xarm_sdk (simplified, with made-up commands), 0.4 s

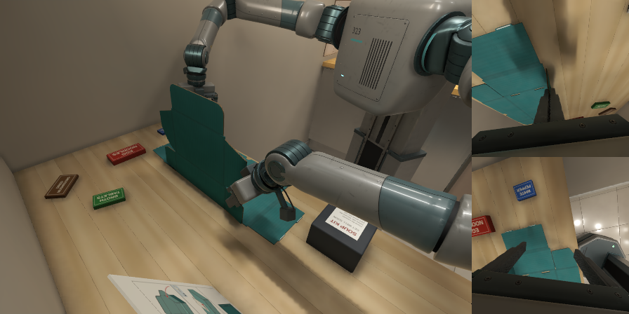R 588 -284 961, 8 4 -100, -99 -7 -8, 125. L 575 130 937, 24 -52 -82, 94 34 6, 2. Base. Camera 727 563 1405, -28 -77 -57, -94 33 2
right.set_servo_cartesian([587.5, -284.3, 961.2, -175.2, 1.9, -85.8])
right.set_gripper_position(830)
left.set_servo_cartesian([575.4, 129.7, 936.6, 176.0, 34.9, 107.9])
left.set_gripper_position(16)
base.move(0.0, 0.0, 0.0)

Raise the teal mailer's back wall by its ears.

right.set_servo_cartesian([557.4, -299.9, 962.6, -180.1, 0.2, -90.5])
left.set_servo_cartesian([587.2, 123.9, 932.9, 153.8, 32.3, 86.4])
left.set_gripper_position(0)
